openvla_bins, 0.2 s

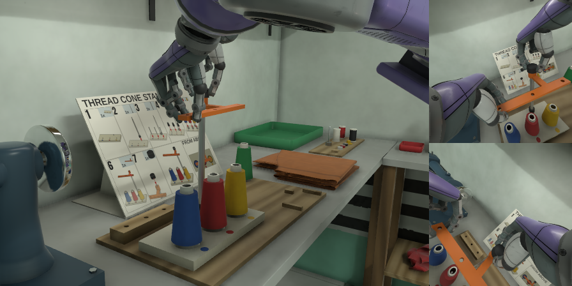R -25 -109 786, -1 98 22, -97 -6 24, 22, tips 14 28 124, 24 64 126, 6 65 125, -10 41 58. L -45 -50 661, 16 88 45, 83 13 -55, 16, tips 15 -30 124, 24 -61 125, 7 -61 125, -10 -43 56. Base. Camera 360, 1 -98 -21

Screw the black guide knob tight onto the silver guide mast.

128 127 128 127 203 146 19 128 128 128 128 128 128 128 128 128 128 128 128 128 128 128 128 128 128 2 128 128 128 128 128 128 128 128 128 128 128 128 128 128 128
